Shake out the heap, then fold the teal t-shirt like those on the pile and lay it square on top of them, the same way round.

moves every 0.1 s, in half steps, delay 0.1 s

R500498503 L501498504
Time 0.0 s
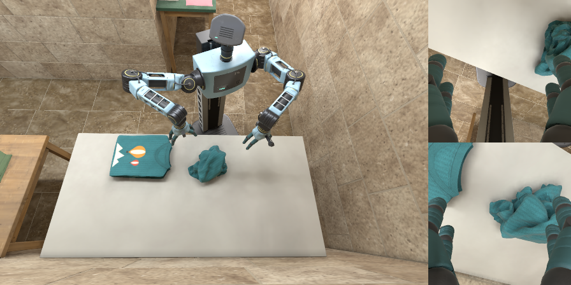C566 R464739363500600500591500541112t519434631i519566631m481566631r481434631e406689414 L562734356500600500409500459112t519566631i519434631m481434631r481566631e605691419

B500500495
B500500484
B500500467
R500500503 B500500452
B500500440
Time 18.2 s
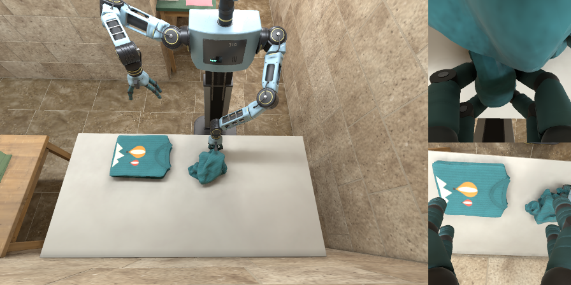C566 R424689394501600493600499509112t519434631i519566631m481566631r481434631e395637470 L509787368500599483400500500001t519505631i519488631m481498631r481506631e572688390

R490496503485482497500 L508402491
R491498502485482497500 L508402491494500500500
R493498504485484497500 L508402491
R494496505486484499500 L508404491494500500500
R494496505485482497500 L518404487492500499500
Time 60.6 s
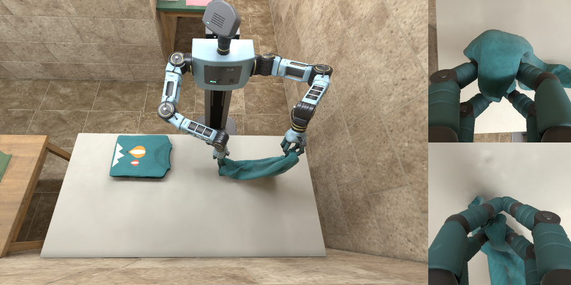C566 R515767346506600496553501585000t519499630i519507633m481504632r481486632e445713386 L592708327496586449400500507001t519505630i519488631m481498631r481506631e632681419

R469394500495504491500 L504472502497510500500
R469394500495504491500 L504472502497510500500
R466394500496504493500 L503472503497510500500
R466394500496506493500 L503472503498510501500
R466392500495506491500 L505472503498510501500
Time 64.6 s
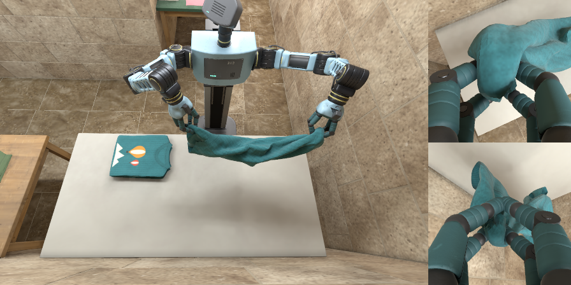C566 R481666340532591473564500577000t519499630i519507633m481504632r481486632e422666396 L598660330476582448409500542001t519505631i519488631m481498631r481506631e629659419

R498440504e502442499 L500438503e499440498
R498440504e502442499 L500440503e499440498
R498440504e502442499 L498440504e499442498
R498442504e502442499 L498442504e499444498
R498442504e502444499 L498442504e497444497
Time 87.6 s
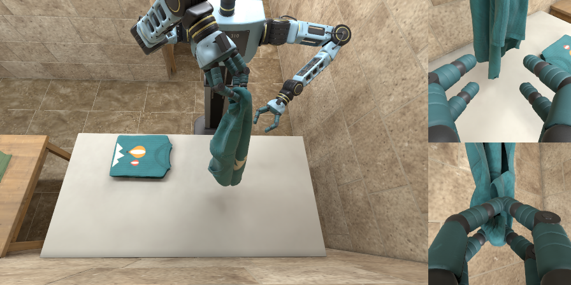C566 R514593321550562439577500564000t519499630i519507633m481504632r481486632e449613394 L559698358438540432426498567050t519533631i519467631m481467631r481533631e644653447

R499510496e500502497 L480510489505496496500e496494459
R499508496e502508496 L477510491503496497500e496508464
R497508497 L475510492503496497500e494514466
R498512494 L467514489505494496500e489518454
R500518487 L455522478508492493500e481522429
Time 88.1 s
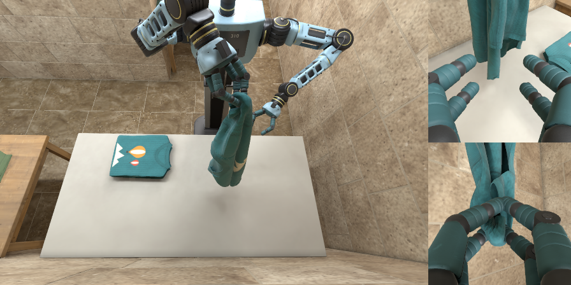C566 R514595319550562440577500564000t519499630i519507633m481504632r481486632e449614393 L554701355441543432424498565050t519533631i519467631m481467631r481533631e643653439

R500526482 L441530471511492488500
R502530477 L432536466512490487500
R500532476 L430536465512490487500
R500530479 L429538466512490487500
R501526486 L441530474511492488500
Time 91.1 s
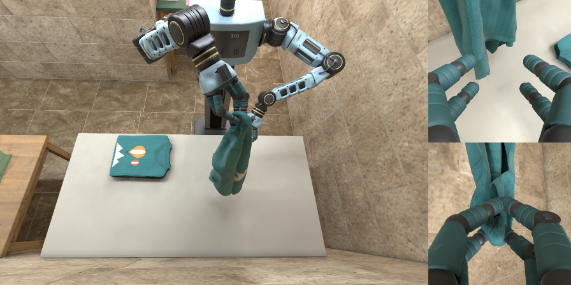C566 R515603312550562440577500564000t519499630i519507633m481504632r481486632e449619391 L537711346453557433418500558050t519533631i519467631m481467631r481533631e630659413

hold
hold
hold
hold
hold
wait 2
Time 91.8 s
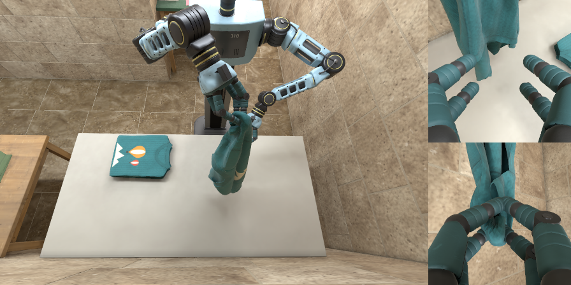C566 R515603312550562440577500564000t519499630i519507633m481504632r481486632e449619391 L537711346453557433418500558050t519533631i519467631m481467631r481533631e630659413

hold
hold
hold
hold
hold
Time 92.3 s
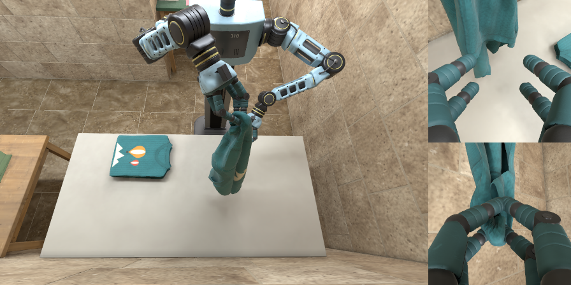C566 R515603312550562440577500564000t519499630i519507633m481504632r481486632e449619391 L537711346453557433418500558050t519533631i519467631m481467631r481533631e630659413

hold
hold
hold
hold
hold
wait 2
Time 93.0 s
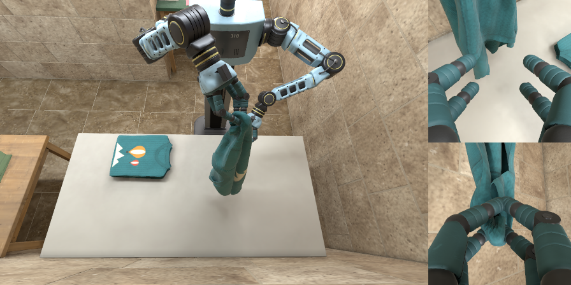C566 R515603312550562440577500564000t519499630i519507633m481504632r481486632e449619391 L537711346453557433418500558050t519533631i519467631m481467631r481533631e630659413

hold
hold
hold
hold
L515498495500504500500t500505500i500495500m500495500r500505500
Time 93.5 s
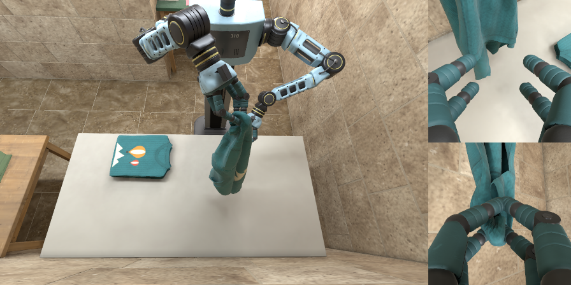C566 R515603313550562440577500564000t519499630i519507633m481504632r481486632e449619391 L537711346453557433418500558050t519533631i519467631m481467631r481533631e630659413

L529496488500506500500
L541496480500508500500
L546496479500510500500
R498498504 L547496478500510500500
L546498479500510500500
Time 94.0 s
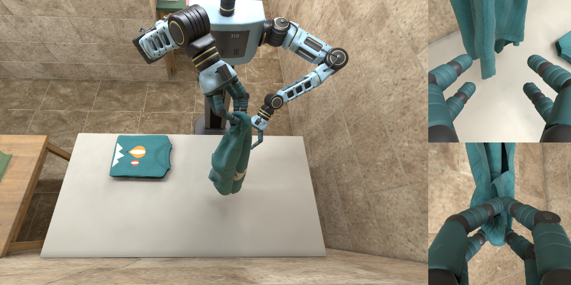C566 R515603313551562440577500564000t519499630i519507633m481504632r481486632e449619391 L545711342449558436422500562059t519538631i519463631m481462631r481538631e634655417

L531496487
hold
hold
hold
hold
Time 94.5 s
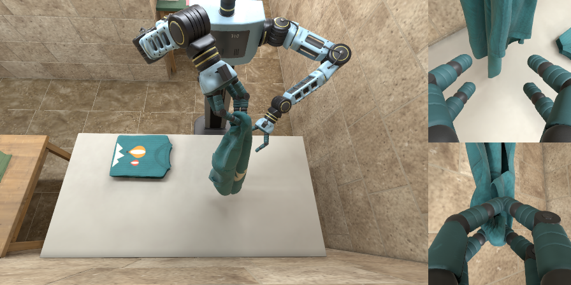C566 R515603312550562440577500564000t519499630i519507633m481504632r481486632e449619391 L549710340447558438424500564059t519538631i519462631m481462631r481538631e635653419

hold
hold
hold
hold
L498498504
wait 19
L496500501
L489502491
L482506482
L475508474
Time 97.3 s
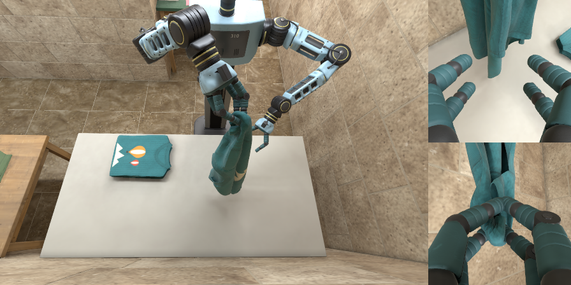C566 R515603313550562440577500564000t519499630i519507633m481504632r481486632e449619391 L548710339447558437423500564059t519538631i519462631m481462631r481538631e634654417

L471510469
L471510469e473500460
L473510468
L473510468
L473510468
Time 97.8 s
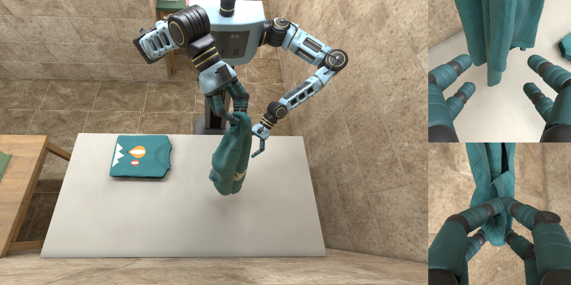C566 R515603312550562440577500564000t519499630i519507633m481504632r481486632e450619391 L543713332447558438424500564059t519538631i519462631m481462631r481538631e629654410

L471510469
L474510472
L480506480
L489502491497500500500
hold
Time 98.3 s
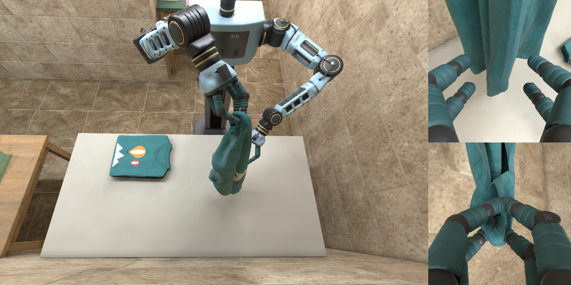C566 R515603312550562440577500564000t519499630i519507633m481504632r481486632e450619391 L538715326447558438424500564059t519538631i519462631m481462631r481538631e624656404

hold
hold
hold
Lt500495500i500505500m500505500r500495500
hold
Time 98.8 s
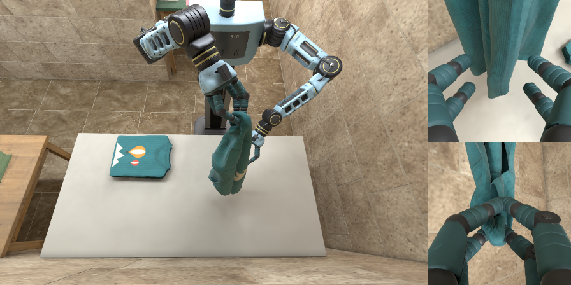C566 R515603313550562440577500564000t519499630i519507633m481504632r481486632e450619391 L538715326447557437424500564058t519537631i519463631m481463631r481537631e624656405

Lt500495500i500505500m500505500r500495500
Lt500495500i500505500m500505500r500495500
Lt500495500i500505500m500505500r500495500
Lt500495500i500505500m500505500r500495500
Lt500495500i500505500m500505500r500495500
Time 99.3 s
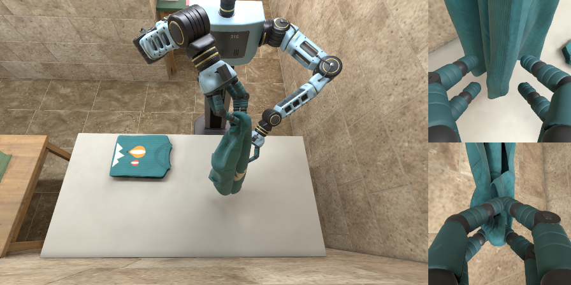C566 R515603312550562440577500564000t519499630i519507633m481504632r481486632e450619391 L538715326447557437424500564042t519529631i519471631m481470631r481530631e624656405

Lt500495500i500505500m500505500r500495500
Lt500495500i500505500m500505500r500495500
Lt500495500i500505500m500505500r500495500
Lt500495500i500505500m500505500r500495500
Lt500495500i500505500m500505500r500495500
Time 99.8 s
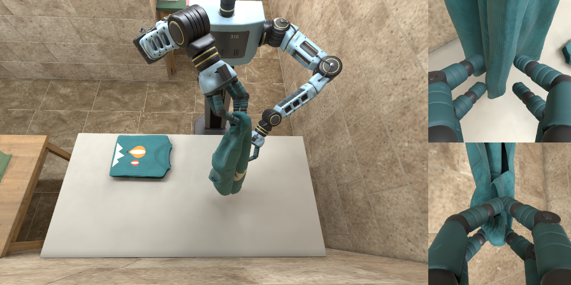C566 R515603312550562440577500564000t519499630i519507633m481504632r481486632e450619391 L538715326447557437424500564027t519521631i519478631m481477631r481522631e624656405

Lt500495500i500505500m500505500r500495500
Lt500495500i500505500m500505500r500495500
Lt500495500i500505500m500505500r500495500
Lt500495500i500505500m500505500r500495500
Lt500495500i500505500m500505500r500495500
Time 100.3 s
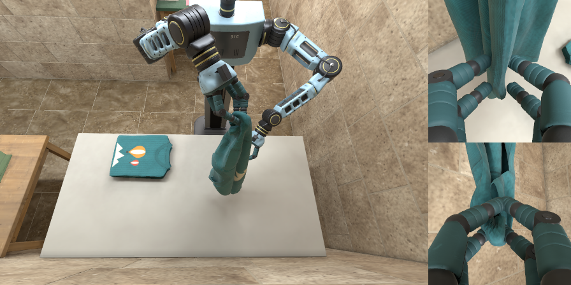C566 R515603312550562440577500564000t519499630i519507633m481504632r481486632e450619391 L538715326447557437424500564012t519513631i519485631m481485631r481515631e624656405

Lt500495500i500505500m500505500r500495500
Lt500495500i500505500m500505500r500495500
Lt500495500i500505500m500505500r500495500
Lt500495500i500505500m500505500r500495500
Lt500495500i500506500m500505500r500495500
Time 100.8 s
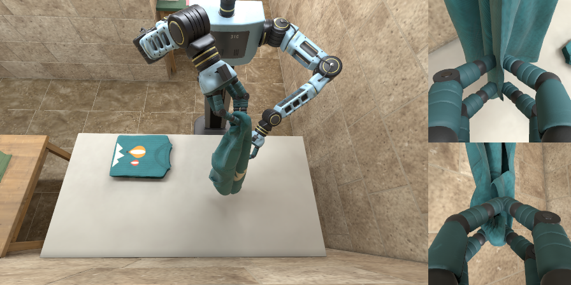C566 R515603312550562440577500564000t519499630i519507633m481504632r481486632e450619391 L538715326447557437424500564000t519506632i519490632m481491632r481509632e624656405

Lt500494499i500507499m500505500r500494500
Lt500497499i500503499m500507499r500493499
Lm500508499r500492499
Lt500488494i500517492m500516492r500484492
Lt500473483i500539473m500538472r500462472
Lt500462468i500551448m500550447r500450446
Lt500459463i500552439m500551438r500449438
Li500552439
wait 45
B500503500
B500511500
B500523499
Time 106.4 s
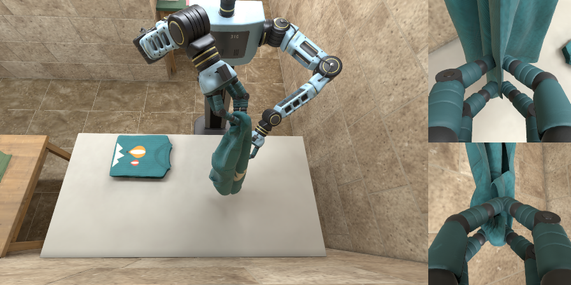C566 R515603312551561440577500564000t519499630i519507633m481504632r481486632e451619391 L538715326447557437424500564000t519505632i519491632m481492633r481508633e626656405

R510498505498500501500 B500535499
B500544499
B500550499
B500555499
L497498503 B500557499
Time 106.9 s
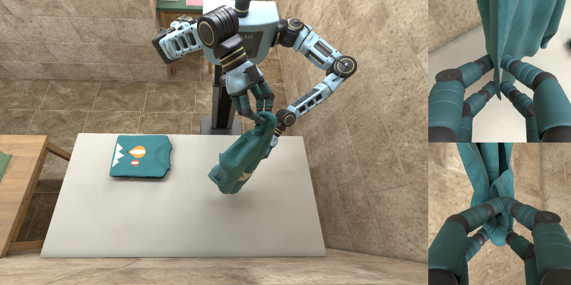C566 R537603313550562439577501564000t519499630i519507633m481504632r481486632e474619392 L560715326447557437424500565000t519505632i519491632m481492633r481508633e649656404

B500556498
B500552498
B500546499
B500538500
B500528499
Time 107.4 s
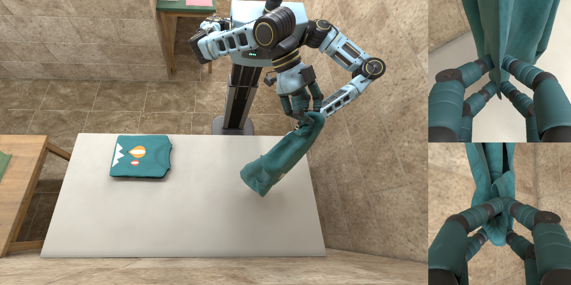C566 R564603313550562439577501563000t519499630i519507633m481504632r481486632e500619392 L587715326447557437424500565000t519505632i519491632m481492633r481508633e674656404

B500517499
hold
hold
hold
hold
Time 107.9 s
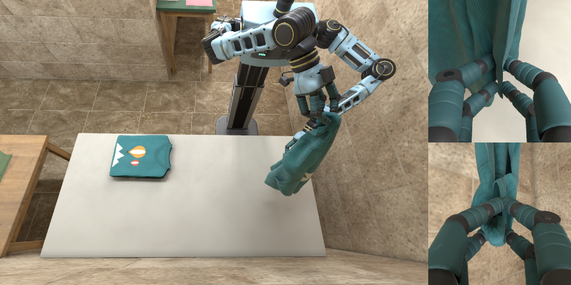C566 R568603313550561439577500563000t519499630i519507633m481504632r481486632e504619392 L591715326447557438424500565000t519505632i519491632m481492633r481508633e678656403

hold
hold
hold
hold
hold
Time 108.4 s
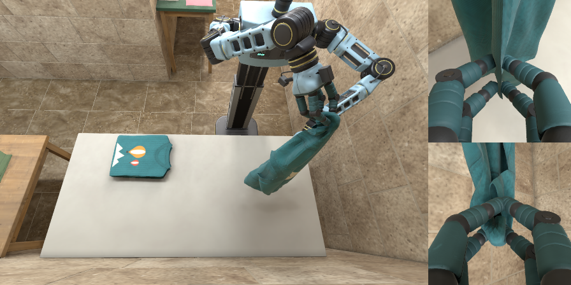C566 R570603313550562439577501563000t519499630i519507633m481504632r481486632e504619392 L592715326447557438424500565000t519505632i519491632m481492633r481508633e679656404

hold
R484498512500500500500 L518476506502502499500
R476496518501498502500 L543454508
R467494523 L562436510503504497500
R461492525 L566430512505504496500
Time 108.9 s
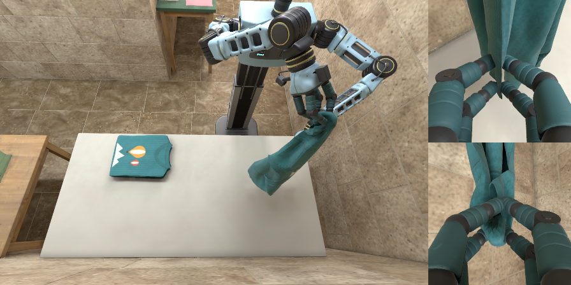C566 R567603314550562439577501564000t519499630i519507633m481504632r481486632e501619392 L596711326446558438425500566000t519505632i519491632m481492633r481508633e682650406

R458494525503498500500 L566428512505504496500e525424539
R457494524503498500500 L566428509505504496500e528450545
R457494524503496500500 L566428509505504496500e533480551
R460494524 L566428509505506496500
R460494524 L566428512505506496500
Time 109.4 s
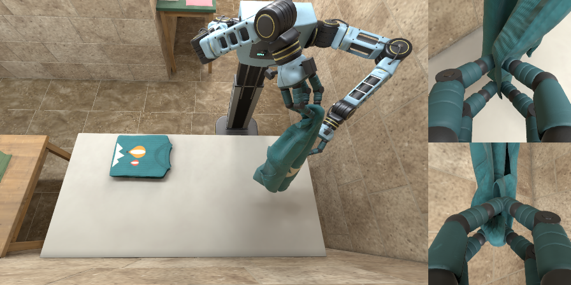C566 R559602318550563441576500565000t519499630i519507633m481504632r481486632e494620393 L610697328446561441426500568000t519505632i519491632m481492633r481508633e689641417

R461494525501498502500 L564428513505506496500
R460492524501498502500 L564428513505506496500
R458492525501496502500 L561426513505506496500
R458494525501496502500 L553420513
R460498527503496503500 L543414513505502496500
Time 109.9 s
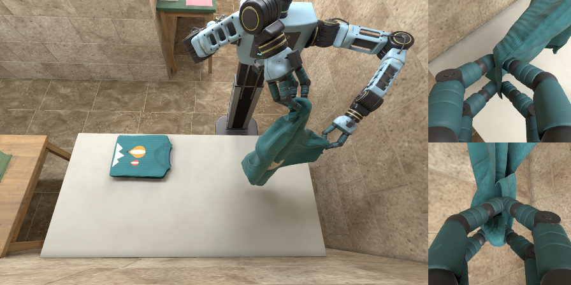C566 R551601322551564442575500566000t519499630i519507633m481504632r481486632e488621395 L624682330446564446429500571000t519505632i519491632m481492633r481508633e694641426

R461498525 L533410514505500496500
R461498528504496502500 L530408514503500495500
R461498528504496502500 L529406515503500495500
R461498528 L529406515503500495500
R461498528503496503500 L529408515505500496500e493470498
